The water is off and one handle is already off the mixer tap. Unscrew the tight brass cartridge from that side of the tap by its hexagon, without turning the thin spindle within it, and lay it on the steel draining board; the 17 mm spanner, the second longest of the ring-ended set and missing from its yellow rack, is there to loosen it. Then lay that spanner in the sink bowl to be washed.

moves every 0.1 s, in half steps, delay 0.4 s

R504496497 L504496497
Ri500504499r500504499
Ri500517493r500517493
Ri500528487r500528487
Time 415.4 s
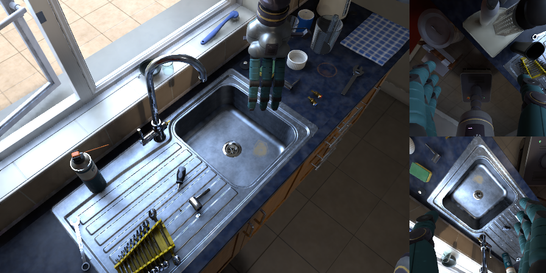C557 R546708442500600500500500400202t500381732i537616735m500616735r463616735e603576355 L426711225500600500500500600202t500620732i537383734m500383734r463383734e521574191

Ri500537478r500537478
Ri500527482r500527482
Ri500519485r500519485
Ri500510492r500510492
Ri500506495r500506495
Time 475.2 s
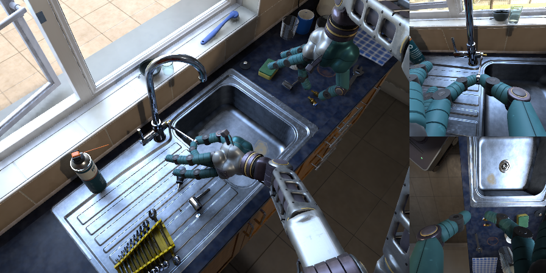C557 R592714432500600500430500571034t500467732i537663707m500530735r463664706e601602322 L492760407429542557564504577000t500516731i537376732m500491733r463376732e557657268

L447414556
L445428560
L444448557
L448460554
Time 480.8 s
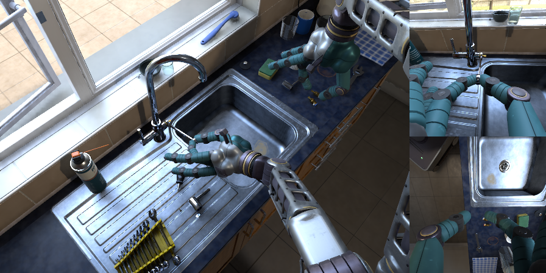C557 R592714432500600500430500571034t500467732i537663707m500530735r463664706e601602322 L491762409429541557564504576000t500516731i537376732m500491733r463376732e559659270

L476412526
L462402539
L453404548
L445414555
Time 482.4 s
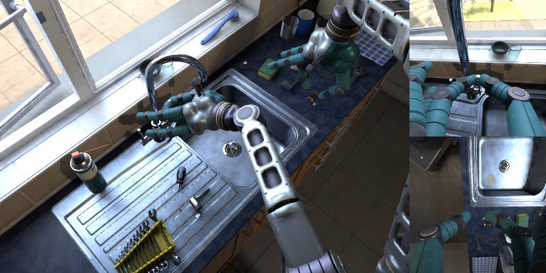C557 R592713432500600500430499571034t500467732i537663707m500530735r463664706e601602322 L470731431429544555563505577000t500515731i537376732m500491733r463376732e555675275

L558576437
L552588446
L540598455e515524519
L531600464e512538524
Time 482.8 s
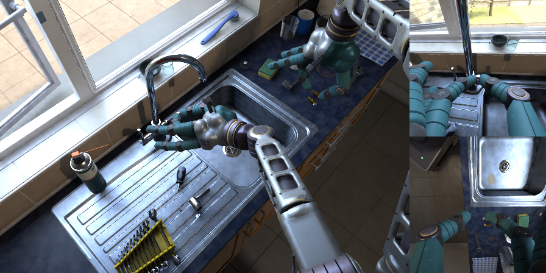C557 R592714432500600500430500571034t500467732i537663707m500530735r463664706e601602322 L480738421429541557565504576000t500515731i537376732m500491733r463376732e557660269

L521562475
L515512483
L514478485
L516470486
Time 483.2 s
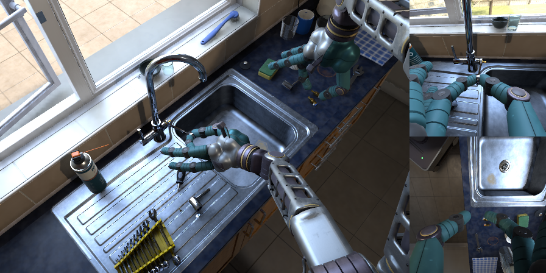C557 R592714432500600500430500571034t500467732i537663707m500530735r463664706e601602322 L490760410429541557564504576000t500515731i537376732m500491733r463376732e561658270

L501442503
L480418521
L464404536
L458402544
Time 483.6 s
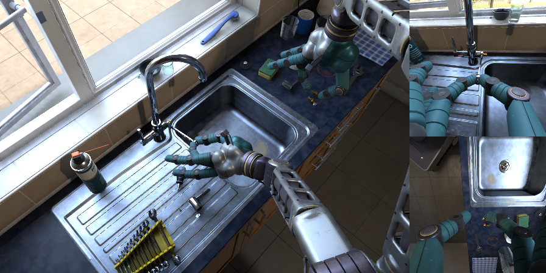C557 R592713432500600500430500571034t500467732i537663707m500530735r463664706e601602322 L493760407429542557564505577000t500515731i537376732m500490733r463376732e562655269

L449410553
L445422560
L443440561
L448454559
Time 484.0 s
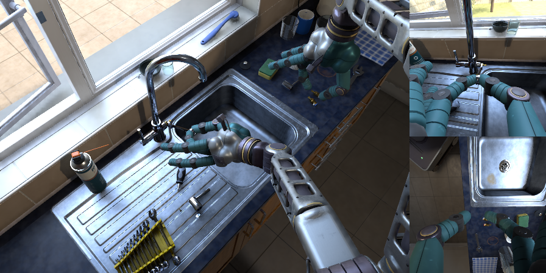C557 R592714432500600500430500571034t500467732i537663707m500530735r463664706e601602322 L486742414429544555563505577000t500515731i537376732m500490734r463376732e560653267

L455468549
L473482527
hold
hold
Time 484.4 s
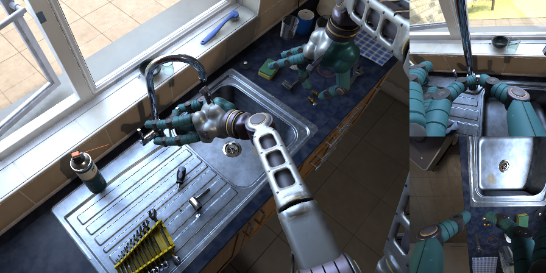C557 R592714432500600501430499571034t500467732i537663707m500530735r463664706e601602322 L474730427430546554563506577000t500515731i537376732m500490733r463376732e556666272

hold
hold
L501494498
L504494497
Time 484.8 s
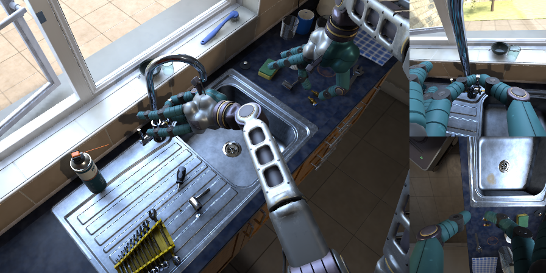C557 R592714432500600500430500571034t500467732i537663707m500530735r463664706e601602322 L471728430429545555563505577000t500515731i537376732m500490733r463376732e556672274

L504492497
hold
L504494497
hold
